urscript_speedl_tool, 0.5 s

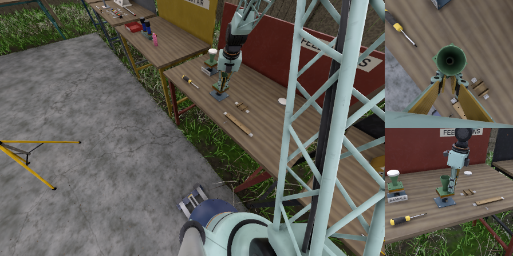R 208 595 738, 1 99 13, 99 0 -12, 13. Camera 710, 0 84 55, 100 0 0

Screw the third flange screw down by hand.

speedl(in_tool([-0.045, 0.002, 0.000, 0.00, 0.00, 0.00]), a=5)
rq_move(236)
